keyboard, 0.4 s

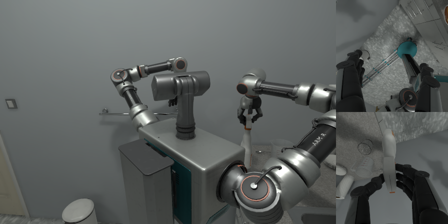R 385 360 895, 10 94 32, -95 -1 30, 18, tips 0 -22 144, 23 14 146, 0 14 146, -23 14 147. L 59 321 1047, 0 100 0, 59 0 -81, 126, tips 0 76 145, 23 -74 147, 0 -74 147, -23 -74 147. Base. Camera 722, -1 32 95, 100 4 0

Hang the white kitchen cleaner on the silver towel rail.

R> a13 w30 e22 x15
